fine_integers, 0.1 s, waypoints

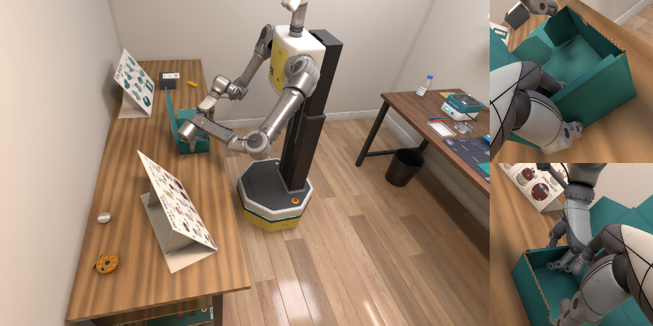R 509 41 124, 15 6 -99, 79 59 15, 22, tips 15 24 122, 17 78 123, 7 47 80, -11 43 71. L 597 131 28, 0 0 -100, 3 100 0, 3, tips 18 -45 132, 25 -65 134, 7 -66 132, -12 -65 130. Base. Camera 660 1278 1022, -22 -69 -69, -97 25 6
50912,4098,12433,13579,27094,1783,2247,1523,2357,12232,1694,7761,12333,695,4686,8003,-1078,4334,7134,59707,13103,2834,-420,-31410,43,341,1794,-4545,13151,2536,-6459,13410,686,-6552,13231,-1164,-6526,13039,0,0,0

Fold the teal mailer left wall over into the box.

50728,6499,12070,15311,26469,1839,2283,1482,2328,12233,1722,7676,12344,696,4687,8013,-1080,4333,7143,59667,13115,2398,-556,-31405,64,0,1394,-7344,11751,2250,-4591,12668,611,-5890,12923,-1154,-5935,12831,23,-22,-2
